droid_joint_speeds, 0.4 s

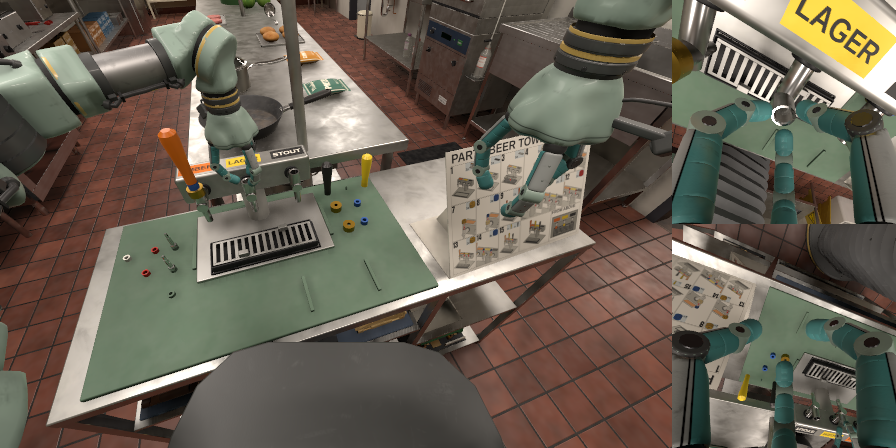R joints 131 49 -102 118 -97 117 108, 376 -229 1145, 0 0 -100, -17 99 0, 45, tips 0 -31 146, 26 16 146, -26 15 146. L joints 103 32 -97 80 -116 112 0, 572 195 1017, 0 0 -100, 98 -21 0, 25, tips 0 21 146, 17 -11 146, -18 -10 146. Torso joints 351. Base. Head 0 48. Camera 105 0 1383, 67 0 -75, 0 -100 0

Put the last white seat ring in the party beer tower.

[0.00, 0.00, 0.00, 0.00, 0.00, 0.00, 0.00, 0.69, 0.000, 0.000, 0.000, 0.000, 0.000, 0.000, 0.000, 0.000, 0.000, 0.27, 0.21, 0.02, 0.39, 0.07, 0.22, 0.08, 0.81, 0.000, 0.000, 0.000, 0.000, 0.001, 0.002, 0.000, 0.000, 0.000, 0.000, 0.000, 0.000, 0.000, 0.00, 0.00]
